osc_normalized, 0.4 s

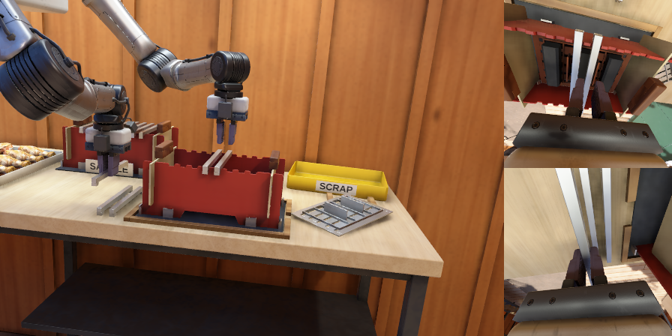R 240 31 929, 0 0 -100, 100 0 0, 11. L 519 85 1024, 0 0 -100, 100 0 0, 16. Base. Camera 681 -945 1219, -9 97 -25, 99 11 7

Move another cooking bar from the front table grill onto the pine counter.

[-0.094, -0.004, -0.235, 0.000, 0.000, 0.000, 0.86, 0.012, -0.197, -0.083, 0.000, 0.000, 0.000, 0.65, 0.000, 0.000, 0.000]
